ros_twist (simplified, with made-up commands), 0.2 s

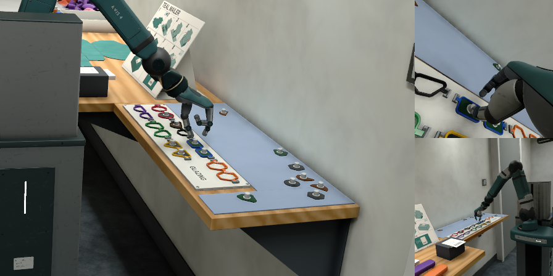R 11 -478 43, -1 -10 -100, -14 -99 10, 12, tips 15 28 124, 15 67 125, 6 43 73. Base. Camera -1652 192 653, 87 -37 -33, -35 -93 11

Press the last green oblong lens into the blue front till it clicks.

twist: {linear: {x: -0.011, y: -0.053, z: 0.002}, angular: {x: -0.04, y: 0.00, z: -0.05}}
gripper: {position: 0.012}
thumb: {thumb_x: 0.000, thumb_y: 0.000, thumb_z: 0.000}
index: {index_x: 0.000, index_y: 0.000, index_z: 0.000}
middle: {middle_x: 0.000, middle_y: 0.002, middle_z: 0.006}
cmd_vel: {linear: {x: 0.000, y: 0.000}, angular: {z: 0.00}}
